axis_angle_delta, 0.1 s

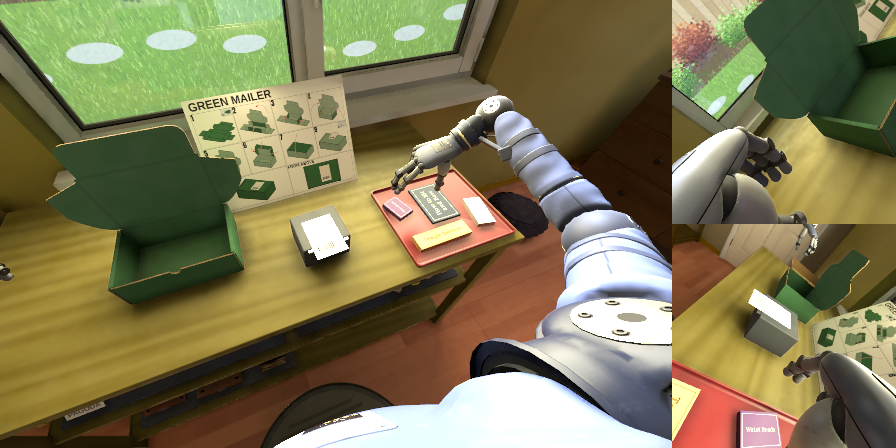R 515 -393 111, 3 16 -99, 15 98 16, 96, tips 15 -12 123, 23 105 124, 6 106 125, -10 40 66, -21 39 59. L 512 470 154, 18 -11 -98, -85 48 -21, 40, tips 15 -19 125, 21 -74 126, 4 -74 126, -13 -75 121, -28 -76 110. Base. Head -20 52. Camera 121 -26 589, 58 -21 -78, -34 -94 0

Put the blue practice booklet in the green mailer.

right position: 0.7 -4.3 -2.1; rotation: -0.76 0.08 0.65 5.4; thumb: 0.0 0.0 0.0; index: 0.0 0.0 0.0; middle: 0.0 0.0 0.0; ring: 0.0 0.0 0.0; little: 0.0 0.0 0.0
left position: 0.0 0.0 0.0; gripper: 4.0; thumb: 0.0 0.0 0.0; middle: 0.0 0.0 0.0; ring: 0.0 0.0 0.0; little: 0.0 0.0 0.0
base: 0.0 0.0 0.0
